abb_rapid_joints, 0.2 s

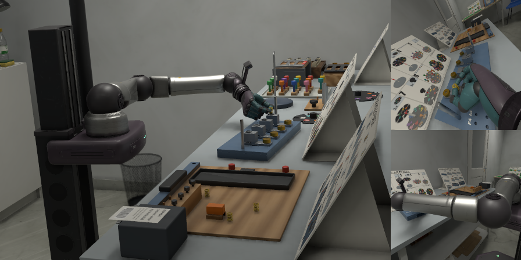R joints -88 94 -90 74 26 69 157, 575 277 81, 88 -21 -43, -25 -97 -2, 2, tips 18 34 106, 18 57 108, 7 44 67, -10 42 60, -22 41 54. Torso joints 577. Base. Camera 717 -1793 568, -19 95 -25, 98 18 -6
MoveAbsJ [-87.6,94.2,-90.3,74.0,26.4,68.6,157.3], vmax, fine, tool0;
g_MoveTo 1.9;
Set_thumb [17.7,33.9,106.1];
Set_index [18.4,57.4,108.0];
Set_middle [6.7,44.2,67.5];
Set_ring [-9.8,41.6,60.1];
Set_little [-21.6,40.6,54.2];
Set_torso [576.5];
Set_base [0.0,0.0,0.0];

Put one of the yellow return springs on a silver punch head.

MoveAbsJ [-87.2,94.4,-90.2,73.3,26.2,69.3,157.4], vmax, fine, tool0;
g_MoveTo 0.6;
Set_thumb [17.7,35.9,105.1];
Set_index [18.9,54.2,106.1];
Set_middle [6.7,44.3,67.7];
Set_ring [-9.8,41.6,60.3];
Set_little [-20.9,40.5,53.8];
Set_base [0.1,0.0,0.0];
